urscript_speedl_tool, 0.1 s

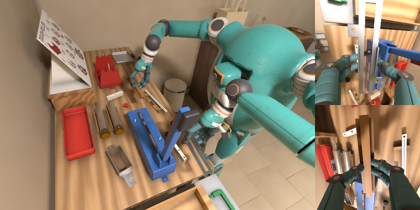R -73 527 723, -32 94 -15, 84 35 42, 12, tips 0 -15 145, 12 14 147, -12 14 146. L 163 497 369, -40 91 -9, -84 -40 -37, 39, tips 0 28 145, 12 -28 146, -12 -27 147. Base. Camera 654, 5 67 74, 100 -7 0

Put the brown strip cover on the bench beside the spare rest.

speedl(in_tool([0.155, 0.066, 0.109, -0.53, -0.02, -0.04]), a=5) # right
rq_move(255) # right
set_thumb([0.000, 0.000, 0.000]) # right
set_index([0.000, 0.000, 0.000]) # right
set_middle([0.000, 0.000, 0.000]) # right
speedl(in_tool([0.000, 0.000, 0.000, 0.00, 0.00, 0.00]), a=5) # left
rq_move(207) # left
set_thumb([0.000, 0.000, 0.000]) # left
set_index([0.000, 0.000, 0.000]) # left
set_middle([0.000, 0.000, 0.000]) # left
set_base([0.000, 0.000, 0.00])
